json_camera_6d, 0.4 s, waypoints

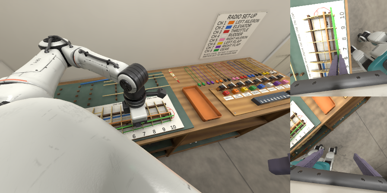R 313 165 161, 0 66 75, 83 42 -37, 128. L -34 123 445, -1 66 75, 26 73 -63, 5. Base. Head 34 49. Camera 499, 0 -66 -75
{"right": {"position": [0.313, 0.165, 0.161], "rotation": [0.563, -0.621, 0.546, 0.827, 0.425, -0.369], "gripper": 0.128}, "left": {"position": [-0.034, 0.123, 0.445], "rotation": [0.967, -0.183, 0.179, 0.256, 0.730, -0.634], "gripper": 0.005}, "base": [0.000, 0.000, 0.000], "head": [0.598, 0.849]}

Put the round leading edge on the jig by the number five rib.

{"right": {"position": [0.313, 0.165, 0.161], "rotation": [0.563, -0.621, 0.546, 0.827, 0.425, -0.369], "gripper": 0.128}, "left": {"position": [-0.034, 0.136, 0.456], "rotation": [0.967, -0.182, 0.179, 0.255, 0.726, -0.638], "gripper": 0.000}, "base": [0.000, 0.000, 0.000], "head": [0.597, 0.849]}
